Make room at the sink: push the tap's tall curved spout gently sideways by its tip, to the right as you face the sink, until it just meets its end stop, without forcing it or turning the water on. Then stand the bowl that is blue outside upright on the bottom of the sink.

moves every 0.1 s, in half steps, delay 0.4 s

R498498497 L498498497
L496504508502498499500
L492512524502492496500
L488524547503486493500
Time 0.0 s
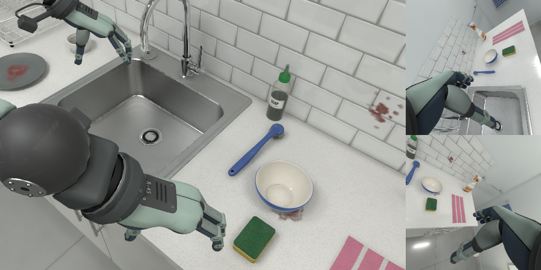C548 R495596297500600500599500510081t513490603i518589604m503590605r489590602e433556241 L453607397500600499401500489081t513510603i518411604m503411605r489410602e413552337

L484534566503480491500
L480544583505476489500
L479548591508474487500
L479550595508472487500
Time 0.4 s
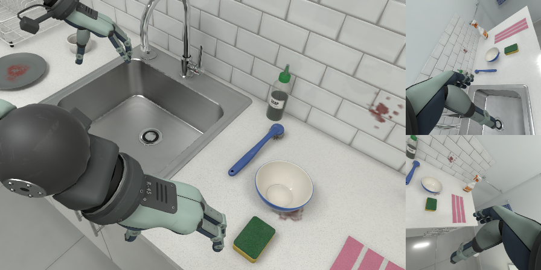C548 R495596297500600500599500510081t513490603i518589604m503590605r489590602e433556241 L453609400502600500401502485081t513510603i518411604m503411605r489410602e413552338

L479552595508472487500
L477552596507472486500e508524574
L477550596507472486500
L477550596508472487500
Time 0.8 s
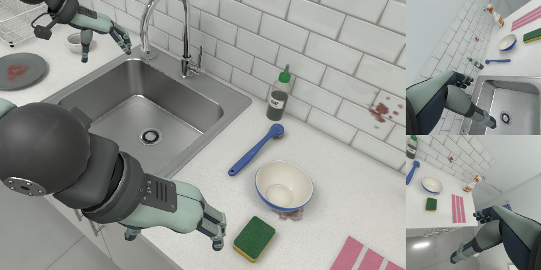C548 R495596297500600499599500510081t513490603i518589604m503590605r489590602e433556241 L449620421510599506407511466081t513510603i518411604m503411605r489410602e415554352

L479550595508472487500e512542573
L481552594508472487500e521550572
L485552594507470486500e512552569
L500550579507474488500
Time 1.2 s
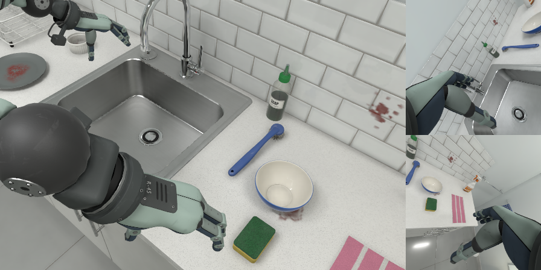C548 R495596297500600499599500510081t513490603i518589604m503590605r489590602e433556241 L445631442517598513417522449081t513510603i518411604m503411605r489410602e415560368

L517544558506480491500
L530530531506488494500
L535518506
L526508495
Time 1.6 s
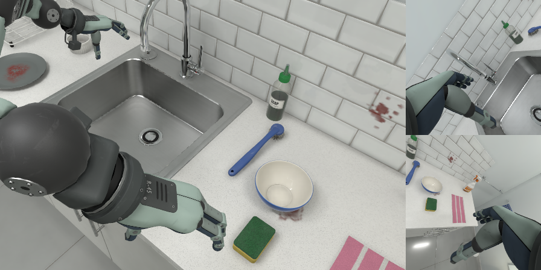C548 R496596297500600499599500510081t513490603i518589604m503590605r489590602e433556241 L442641460522595521429530436081t513510603i518411604m503410605r489410602e417567379

hold
L499498496
hold
hold
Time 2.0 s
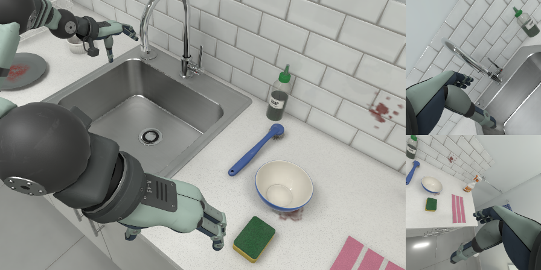C548 R496596297500600499599500510081t513490603i518589604m503590605r489590602e433556241 L448648466523594525435534432081t513510603i518411604m503410605r489410602e421573384

R498500497
L499496496
L498494494
hold
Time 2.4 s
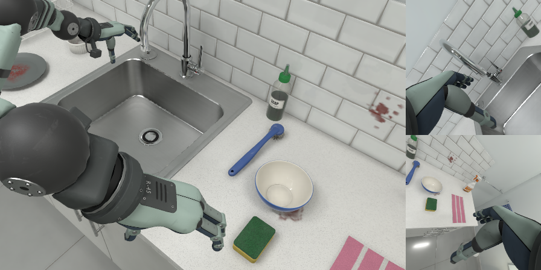C548 R495596297500600499599500510081t513490603i518589604m503590605r489590602e432556241 L449648466523594525435534432081t513510603i518411604m503410605r489410602e421573383

hold
hold
L503496486
L512496475500498500500
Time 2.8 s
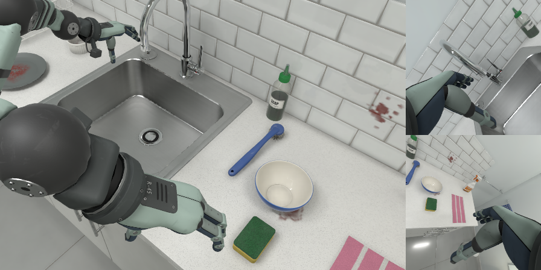C548 R496596297500600499599500510081t513490603i518589604m503590605r489590602e433556241 L449647465523594525435534432081t513510603i518411604m503410605r489410602e421573383

L522496468
L528498467
L535498465
L541498464
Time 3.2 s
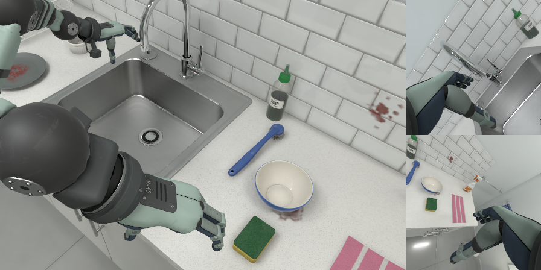C548 R495596297500600499599500510081t513490603i518589604m503590605r489590602e433556241 L450647463523594525435534432081t513510603i518411604m503410605r489410602e422572381

L545496466
L548496468
L552496470i501500500
L553498475
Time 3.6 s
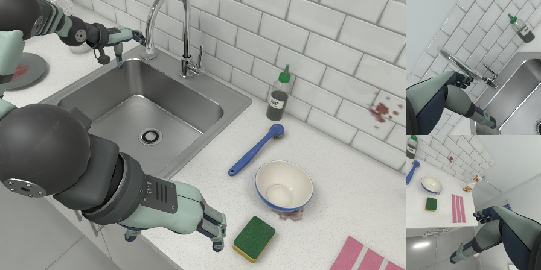C548 R495596297500600499599500510081t513490603i518589604m503590605r489590602e433556241 L457647457523594525436534431081t513510603i517411604m503410605r489410602e427571375

L553498479
L554498481
L555496485
L557496489
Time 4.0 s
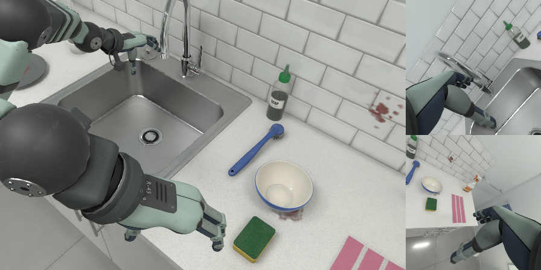C548 R495596297500600499599500510081t513490603i518589604m503590605r489590602e433556241 L468647451523594525436534431081t513510603i517411604m503410605r489410602e433571368

L558496493i501499500
L555496497
L549498499
L542498501501500497500
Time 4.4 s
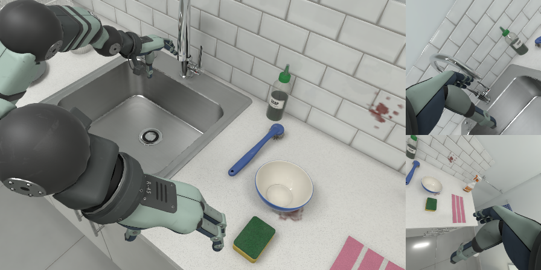C548 R495596297500600499599500510081t513490603i518589604m503590605r489590602e433556241 L480647449523594525435534431081t513510603i518411604m503410605r489410602e438573364

L533498502
L523496502
L512498499
L502498499
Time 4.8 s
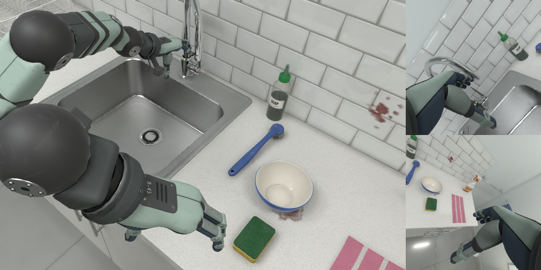C548 R496596297500600499599500510081t513490603i518589604m503590605r489590602e432556241 L491647449523594525436534431081t513510603i518411604m503410605r489410602e442576364

hold
hold
Li499499500
hold
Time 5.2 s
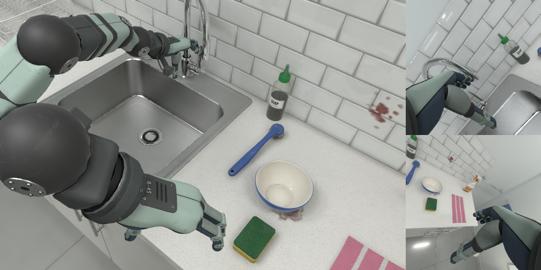C548 R495596297500600499599500510081t513490603i518589604m503590605r489590602e432556241 L494647450524594525436534431081t513510603i518411604m503410605r489410602e443578364

L496496498
hold
L496498498
hold
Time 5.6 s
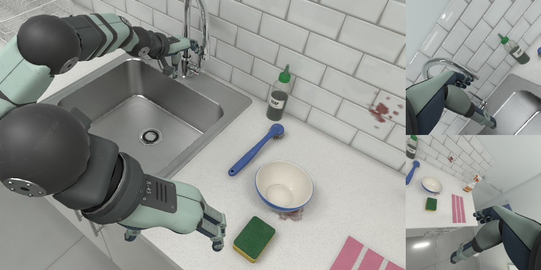C548 R495596297500600499599500510081t513490603i518589604m503590605r489590602e432556241 L494647450524594525436534432081t513510603i518411604m503410605r489410602e443578365

hold
L502498499
L508498502
L513496501
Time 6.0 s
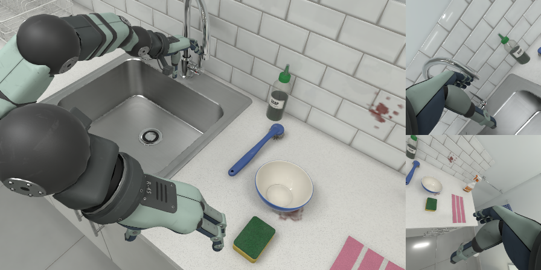C548 R495596297500600499599500510081t513490603i518589604m503590605r489590602e432556241 L494647450524594525436534432081t513510603i517410604m503410605r489410602e443577365

L512496499
L506498498i501500500
hold
hold
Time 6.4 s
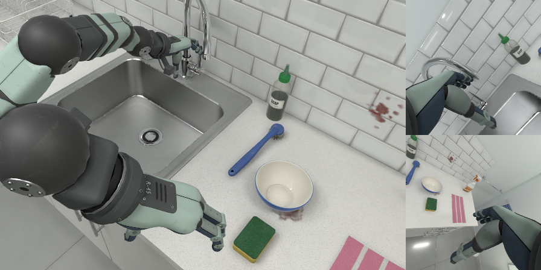C548 R495596297500600499599500510081t513490603i518589604m503590605r489590602e432556241 L496647450524594525436534432081t513510603i517411604m503410605r489410602e443578365

hold
hold
L501498497i501498499
hold
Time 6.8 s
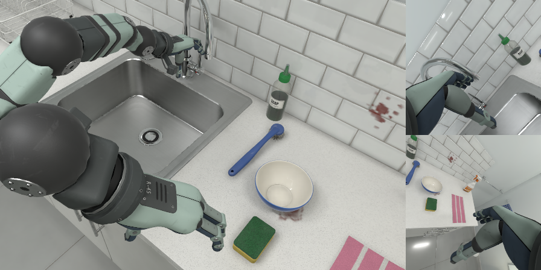C548 R495596297500600499599500510081t513490603i518589604m503590605r489590602e432556241 L497647451524594525436534431081t513510603i518412604m503410605r489410602e443579365

hold
hold
L486498486t500497501i500507501m500503500r500504500
L475500473498500501500t500494501i500510501m500507500r500507500e501490480
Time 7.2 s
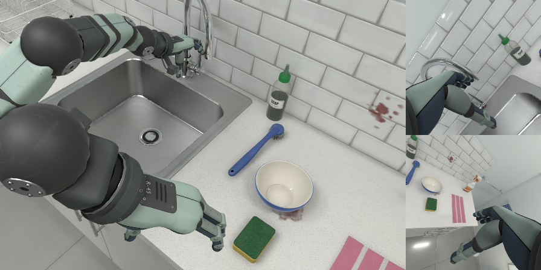C548 R495596297500600499599500510081t513490603i518589604m503590605r489590602e432556241 L497647451524594525436535431081t513510603i518412604m503410605r489410602e443579365

L486502464491492497500t500491501i500513501m500510500r500509500e504490473
L506504458483486492500t500489500i500512500m500511500r500510500
L526508456479480490500t500489500i500511500m500511500r500511500
L540512459476478489500t500489500i500505500m500511500r500511500
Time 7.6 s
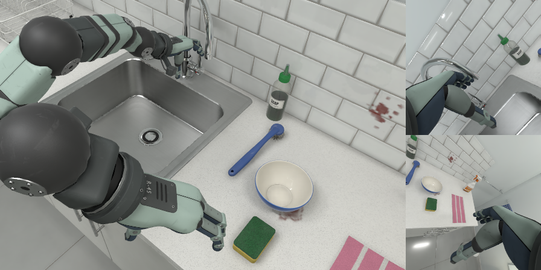C548 R496596297500600499599500510081t513490603i518589604m503590605r489590602e432556241 L495647449524594525436534432081t513509604i518416605m503412605r490412602e443578365

L546514460473476489500t500494500i500505500m500510500r500510500
L546512460473476489500t500495500m500505500r500505500
L545512459473476489500t500496500m500503500r500503500
L545512459473478489500t499500500m500501500
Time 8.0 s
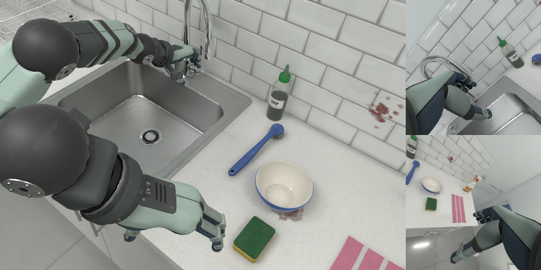C548 R495596297500600499599500510081t513490603i518589604m503590605r489590602e432556241 L500649440527595514447527419052t513494605i518431605m503428605r490427602e445576358

L546512460475478488500t500491499i500506499m500504499
L546512460475476488500t500499500i500500501m500501500r500501500
L546514457473476489500t501495500i500501500m500501500
L545512459473478489500t500502500i500497500m500499500
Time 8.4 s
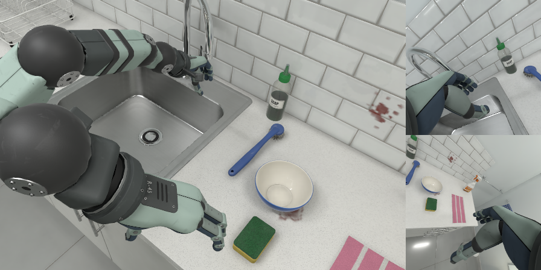C548 R495596297500600499599500510081t513490603i518589604m503590605r489590602e432556241 L510653431534594501464514408043t513489605i518434605m503433605r490433602e446578357

L545512459473478489500t500501500
L545514459473478489500
L545514459473476489500
L545512459475476488500
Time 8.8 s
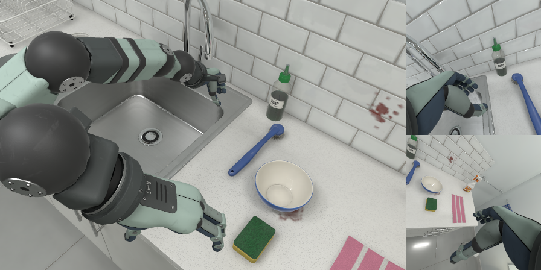C548 R496596297500600499599500510081t513490603i518589604m503590605r489590602e432556241 L520656423542590490481498402037t513485604i518436605m503435605r490434602e448580357

L545512459475478488500
L545514459475478488500
L545516459473476489500
L546516457473476489500
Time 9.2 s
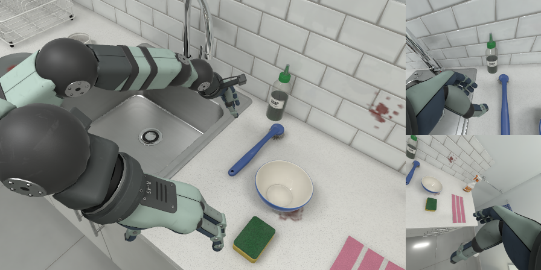C548 R495596297500600499599500510081t513490603i518589604m503590605r489590602e432556241 L530659415552584481497480402040t513487604i518434605m503434605r490434602e451585359

L545516456473478489500
L544518454476478489500
L539524457479480490500
L532528462483486492500
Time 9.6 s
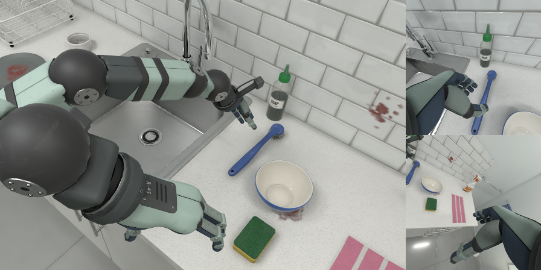C548 R495596297500600499599500510081t513490603i518589604m503590605r489590602e432556241 L541662406562575476511462408040t513487604i518434605m503434605r490434602e454591360

L520528472489492495500
L508526480
hold
L497504495
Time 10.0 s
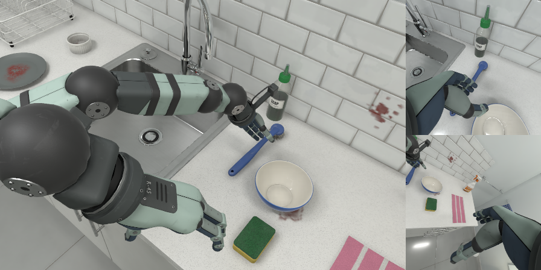C548 R495596297500600499599500510081t513490603i518589604m503590605r489590602e432556241 L549666399569567474519448417040t513487604i518434605m503434605r490434602e456598360

hold
hold
hold
hold
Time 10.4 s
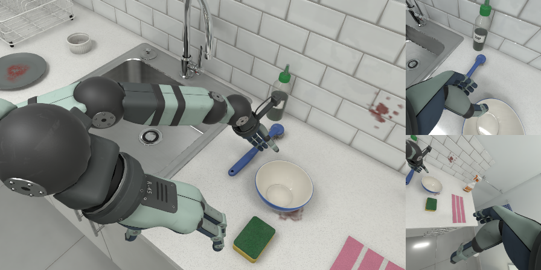C548 R495596297500600499599500510081t513490603i518589604m503590605r489590602e432556241 L552671396571565474520445419040t513487604i518434605m503434605r490434602e458603360

hold
hold
L495496496
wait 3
L497514492
L500530486
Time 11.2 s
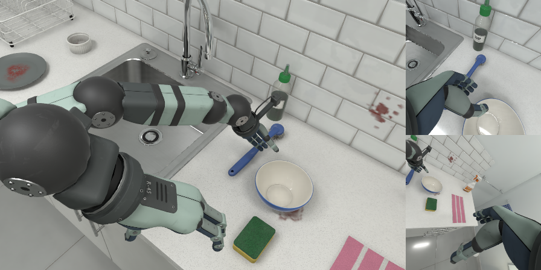C548 R495596297500600499599500510081t513490603i518589604m503590605r489590602e432556241 L551671396571565474520445419040t513487604i518434605m503434605r490434602e458602360

L502544482
L504546481
L503552479
L502550477t500498500i500501500m500501500r500502500
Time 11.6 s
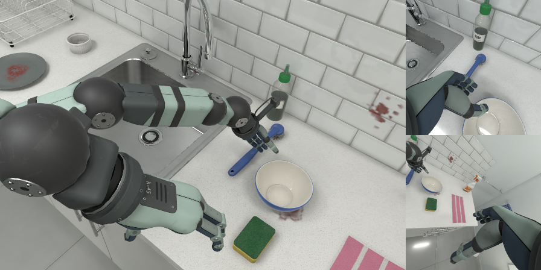C548 R495596297500600499599500510081t513490603i518589604m503590605r489590602e432556241 L551674395571566474520445419040t513487604i518434605m503434605r490434602e459604359

L502540482t500495500i500505500m500504500r500505500
L500528486r500505500
L499514491t500496500i500505500m500504500r500505500
Lt500496500i500504500m500504500r500505500
